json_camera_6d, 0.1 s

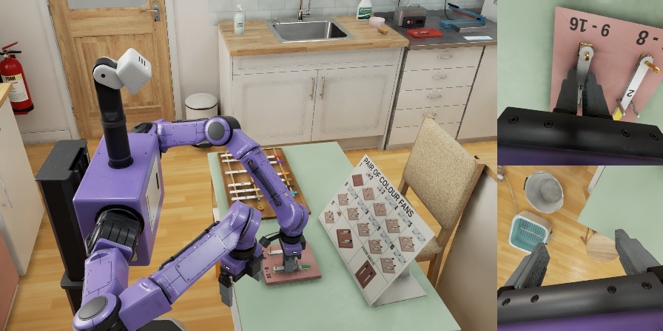R -17 295 1094, -1 83 56, 66 -42 62, 94. L 126 321 1441, -2 83 56, -17 -55 81, 13. Base. Camera 1910, 1 -83 -56
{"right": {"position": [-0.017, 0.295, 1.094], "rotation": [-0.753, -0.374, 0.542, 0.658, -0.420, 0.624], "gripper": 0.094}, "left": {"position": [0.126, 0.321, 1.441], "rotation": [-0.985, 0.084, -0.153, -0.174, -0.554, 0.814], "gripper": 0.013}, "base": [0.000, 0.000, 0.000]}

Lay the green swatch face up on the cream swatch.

{"right": {"position": [-0.016, 0.295, 1.093], "rotation": [-0.753, -0.374, 0.542, 0.658, -0.420, 0.625], "gripper": 0.094}, "left": {"position": [0.127, 0.325, 1.443], "rotation": [-0.985, 0.091, -0.148, -0.174, -0.554, 0.814], "gripper": 0.028}, "base": [0.000, 0.000, 0.000]}
